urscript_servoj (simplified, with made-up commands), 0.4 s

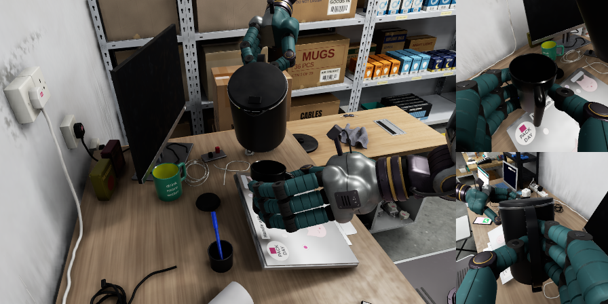R joints 68 42 42 92 23 52 -24, 718 -399 373, 44 75 -48, 86 -51 -1, 0, tips 0 -11 228, 37 8 234, 0 11 234, -37 1 230. L joints -20 64 -19 117 -24 -62 78, 792 -97 203, 74 -53 -40, -64 -75 -19, 57, tips 0 45 231, 37 -40 234, 0 -41 234, -37 -38 234. Torso joints 183. Camera 987 419 682, -16 -82 -55, -98 22 -4
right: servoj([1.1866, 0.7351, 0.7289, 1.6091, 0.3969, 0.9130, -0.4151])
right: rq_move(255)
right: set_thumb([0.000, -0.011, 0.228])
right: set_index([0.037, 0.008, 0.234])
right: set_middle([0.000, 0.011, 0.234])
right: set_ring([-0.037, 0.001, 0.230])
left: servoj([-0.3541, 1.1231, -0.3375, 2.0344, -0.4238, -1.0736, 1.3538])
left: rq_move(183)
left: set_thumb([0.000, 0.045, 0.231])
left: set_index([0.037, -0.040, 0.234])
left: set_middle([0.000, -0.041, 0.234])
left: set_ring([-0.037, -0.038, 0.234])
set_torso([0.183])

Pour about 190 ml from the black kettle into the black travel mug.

right: servoj([1.0428, 0.5733, 0.6563, 1.6859, 0.2864, 0.8691, -0.2646])
right: set_thumb([0.000, 0.018, 0.212])
right: set_index([0.037, -0.008, 0.226])
right: set_middle([0.000, -0.009, 0.226])
right: set_ring([-0.037, -0.009, 0.226])
left: servoj([-0.4121, 1.1199, -0.3765, 2.0483, -0.3599, -1.0565, 1.2953])
left: rq_move(201)
left: set_thumb([0.000, 0.007, 0.217])
left: set_index([0.037, -0.023, 0.229])
left: set_middle([0.000, -0.020, 0.228])
left: set_ring([-0.037, -0.019, 0.228])
